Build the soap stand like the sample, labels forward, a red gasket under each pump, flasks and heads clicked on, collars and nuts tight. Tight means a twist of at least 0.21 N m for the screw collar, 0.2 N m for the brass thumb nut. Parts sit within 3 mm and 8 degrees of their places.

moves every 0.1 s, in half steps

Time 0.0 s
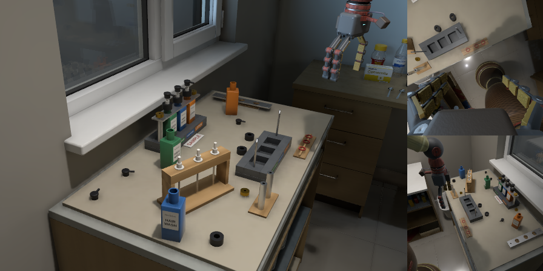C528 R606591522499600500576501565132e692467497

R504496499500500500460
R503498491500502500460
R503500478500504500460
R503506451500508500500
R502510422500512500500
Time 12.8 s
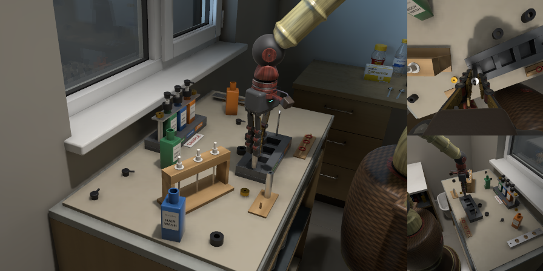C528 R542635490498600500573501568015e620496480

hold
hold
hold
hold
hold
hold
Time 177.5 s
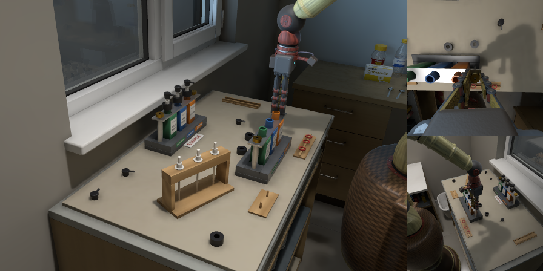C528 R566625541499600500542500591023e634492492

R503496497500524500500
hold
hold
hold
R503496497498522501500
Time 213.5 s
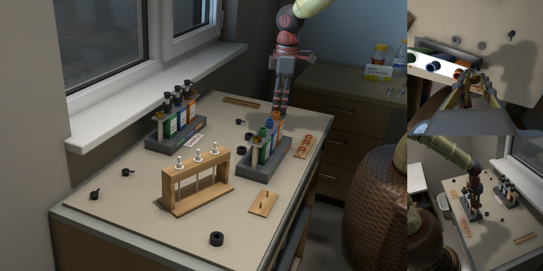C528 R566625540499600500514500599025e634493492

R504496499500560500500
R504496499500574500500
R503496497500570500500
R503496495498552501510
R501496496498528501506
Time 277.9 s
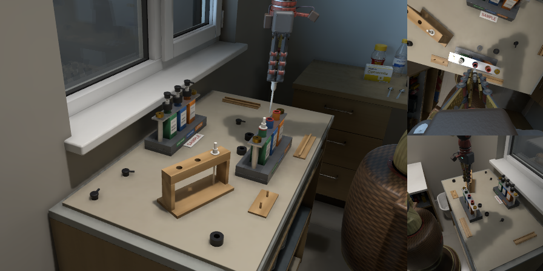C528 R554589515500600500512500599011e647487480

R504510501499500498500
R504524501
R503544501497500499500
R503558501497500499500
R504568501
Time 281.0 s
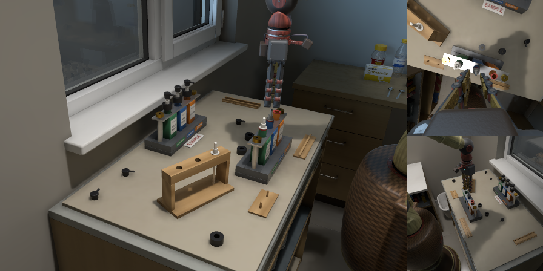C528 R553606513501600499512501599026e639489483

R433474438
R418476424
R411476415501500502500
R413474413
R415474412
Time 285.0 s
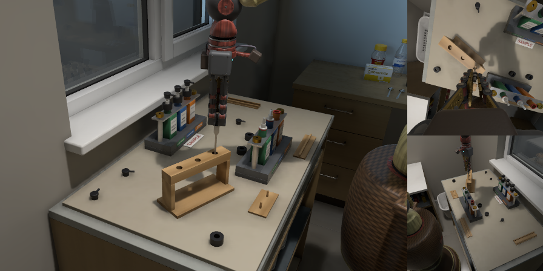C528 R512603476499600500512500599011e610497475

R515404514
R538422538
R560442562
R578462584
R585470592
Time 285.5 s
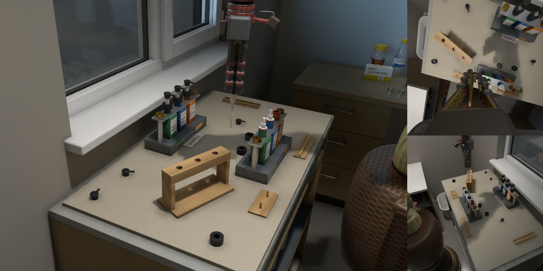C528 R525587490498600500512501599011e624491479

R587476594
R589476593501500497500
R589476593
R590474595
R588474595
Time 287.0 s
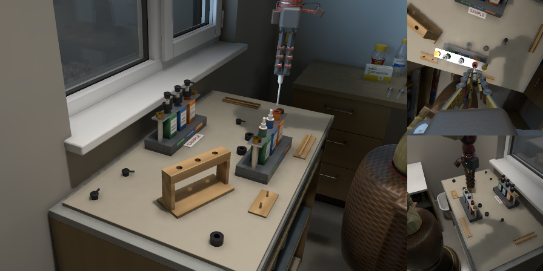C528 R562589530499600501512500599011e648487481

hold
hold
hold
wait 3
R504508501
R506524500
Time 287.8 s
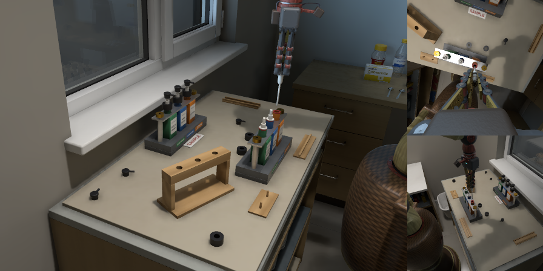C528 R562590530499600501512500599011e648487481

R506544498
R504558499
R504568499
R504568499
R504558499
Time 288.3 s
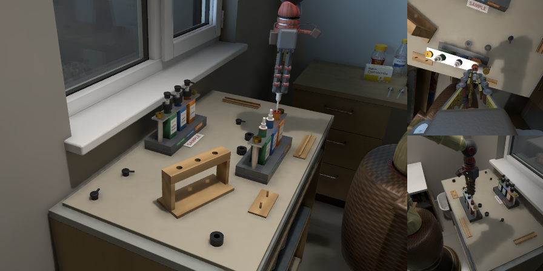C528 R562605530500600500512500599011e643489484

R504548499
R504534499
R504522499
R503520501
R503524501
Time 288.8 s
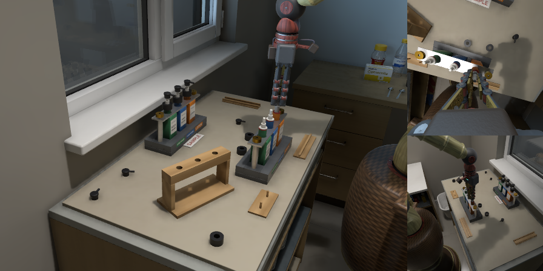C528 R562615530499600501512499599011e639490486

R503524501
R502516499
R504508499
R504500499
Re487496506
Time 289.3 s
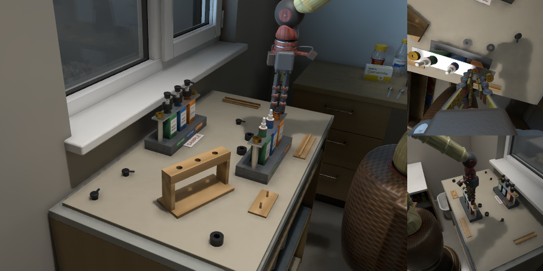C528 R562619530499600501512500599011e637491487

hold
hold
R503496501500500500515
hold
hold
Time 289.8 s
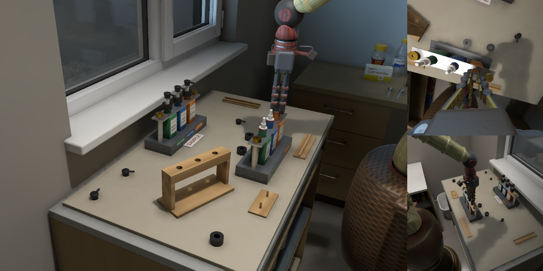C528 R562619530500600500512500599011e637490487

hold
hold
hold
hold
hold
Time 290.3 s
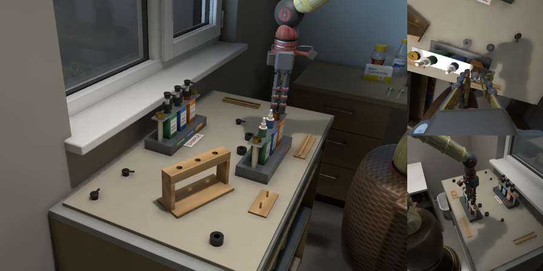C528 R562619530500600500512500599026e637490487

hold
hold
R502482499
R502460499
R501426497
R501402491500500500526
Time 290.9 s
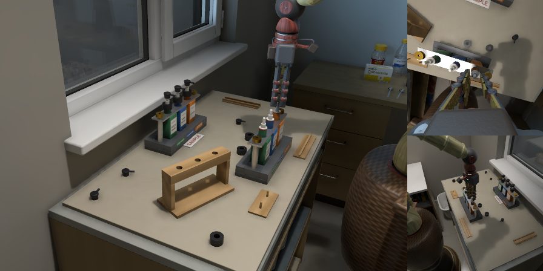C528 R562612530499600501512499599026e641489485

R491396471
R479410448
R463450419
R453492395
R450526384
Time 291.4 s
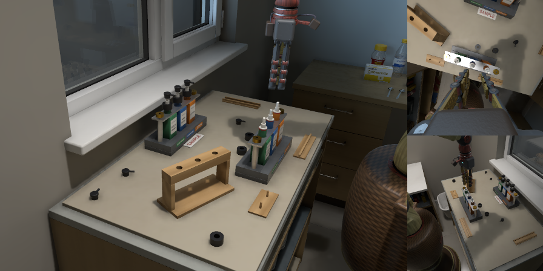C528 R555595514500600501512499599034e646487480

R451542381
R451548381
R451548381
R451550381
R451550381
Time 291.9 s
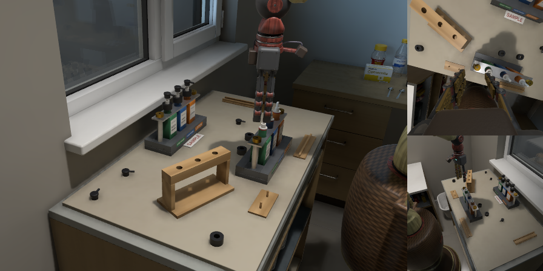C528 R541607485500600501512499599052e633490477

R451550381
R451550381
R451550381
R451550381
R451550383
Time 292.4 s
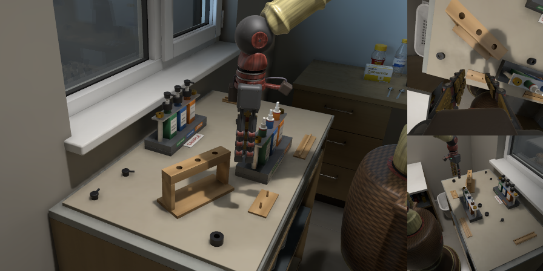C528 R527619455501600501512499599052e615496469

R451550383
R451550381
R452552385
R461562405
R473572431
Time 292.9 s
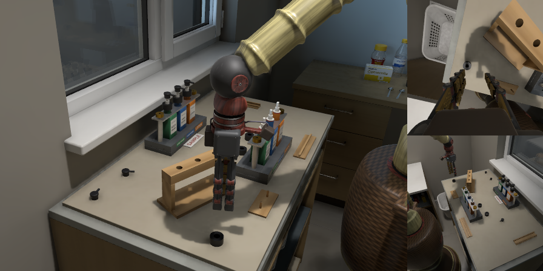C528 R514633427501600501512499599052e598508455

R488566462
R497548484
R503528497
R504514501499500503500
R503506501
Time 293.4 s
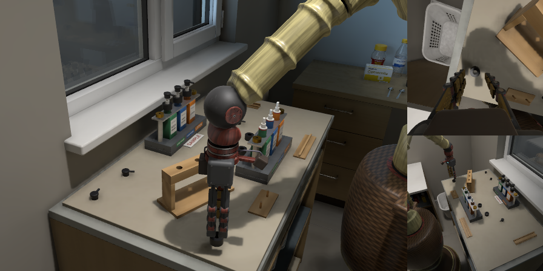C528 R512644422500600500512500599052e592514451

hold
R502500499
hold
hold
hold
R502510499
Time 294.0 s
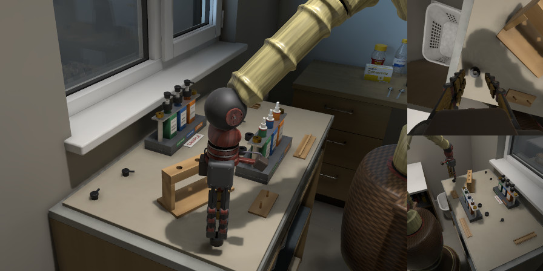C528 R512645422499600500512500599052e592514451

R502524499
R502540499
R502542499500498500471
R504534501
R504516501
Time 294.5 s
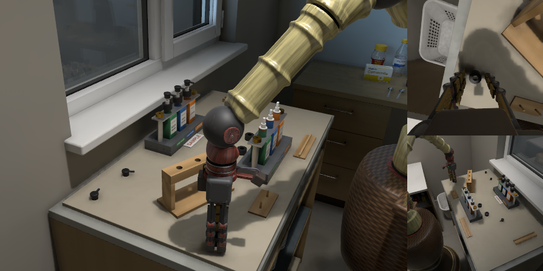C528 R512655422500600500511500599052e588518449

R502502499
hold
hold
hold
hold
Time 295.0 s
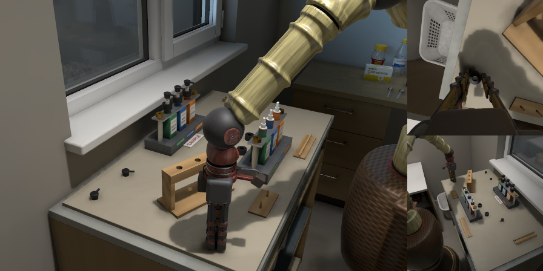C528 R512655422500600500511500599031e588519449

hold
R504482501
R505464503
R509438516
R519422538
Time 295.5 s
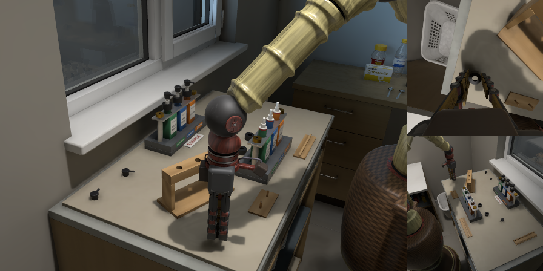C528 R512649423499600500511500599031e591515451

R532418567500498500500
R542426591500496500500
R549434604
R548438608501496497500
R548438608503496497500
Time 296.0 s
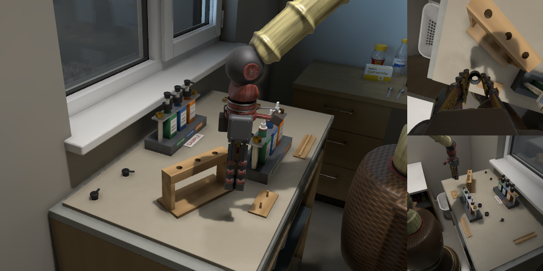C528 R523630448499600499508501600031e607502464

R550440608503496497500
R550438608502496499500
R550438608502496499500
R550436608501496497500
R550438608501494497500
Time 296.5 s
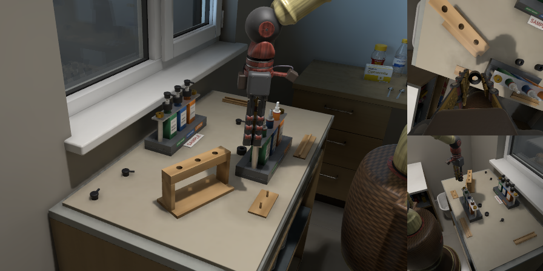C528 R536615475499600499504501600031e625493475

R548438608
R547440607504496499500
R543448593504496499500
R535460575
R522490548
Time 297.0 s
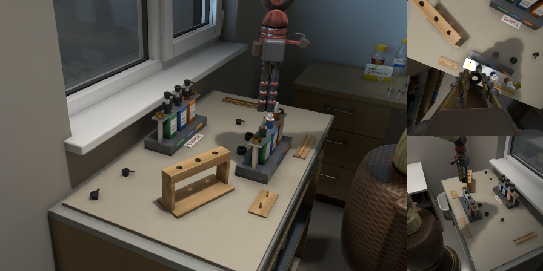C528 R546603498499600499501501600031e639489479

R512516525
R506526511501498497500
R503516503
hold
hold
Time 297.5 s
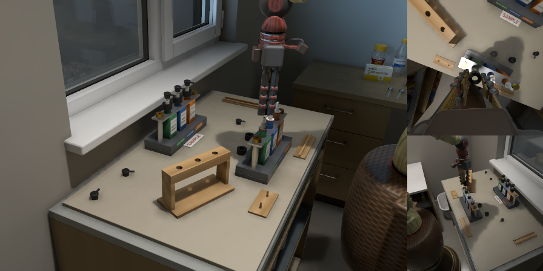C528 R547607500500600500500500600031e637489480

hold
hold
R502498499
hold
hold
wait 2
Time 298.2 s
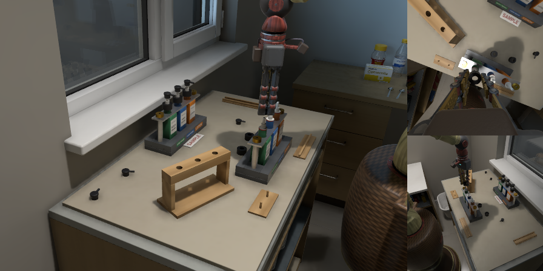C528 R547607500500600500500500600031e637489480

R504506501
R504518501
R504534499
R504540499
R504538499
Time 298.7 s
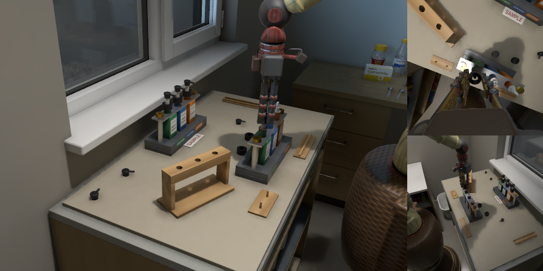C528 R547614500500600500500500600031e634491481

R504526499
R504514499
R504508499
R504504501
R504504501
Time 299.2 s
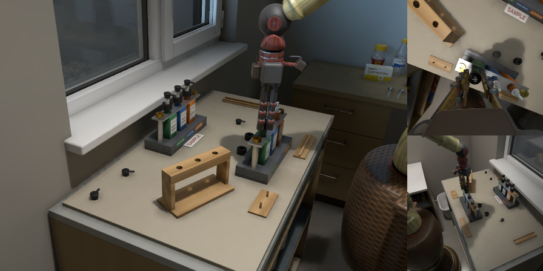C528 R547619500500600500500500600031e632491481

R503502501
R502502499
R503500501
hold
hold
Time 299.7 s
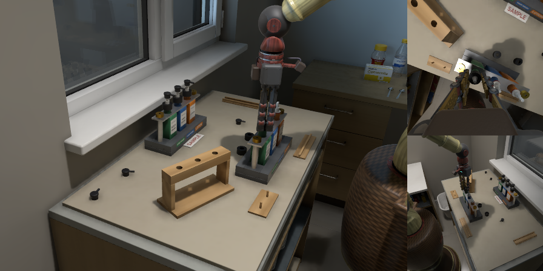C528 R547620500500600500500500600031e631492482

hold
R502500499
R502502499
R502504499
R503506501
hold
